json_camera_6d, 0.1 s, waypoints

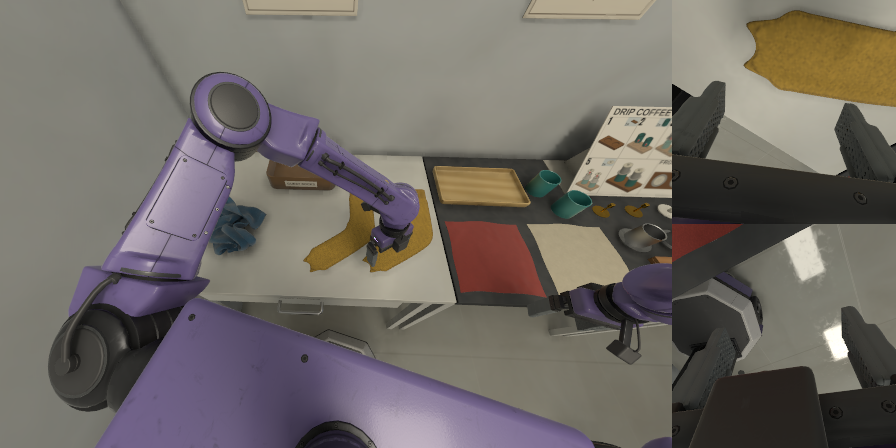R 522 219 527, 0 53 85, 96 25 -15, 94. L 144 81 639, 6 59 80, 87 -42 25, 94. Base. Head 17 58. Camera 1474, 0 -53 -85
{"right": {"position": [0.522, 0.219, 0.527], "rotation": [0.292, -0.811, 0.506, 0.956, 0.248, -0.154], "gripper": 0.094}, "left": {"position": [0.144, 0.081, 0.639], "rotation": [-0.488, -0.685, 0.541, 0.871, -0.422, 0.252], "gripper": 0.094}, "base": [0.000, 0.000, 0.000], "head": [0.296, 1.013]}

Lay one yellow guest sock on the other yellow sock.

{"right": {"position": [0.522, 0.220, 0.527], "rotation": [0.292, -0.811, 0.506, 0.956, 0.248, -0.155], "gripper": 0.094}, "left": {"position": [0.134, 0.065, 0.646], "rotation": [-0.467, -0.749, 0.470, 0.884, -0.397, 0.246], "gripper": 0.094}, "base": [0.000, 0.000, 0.000], "head": [0.295, 1.013]}
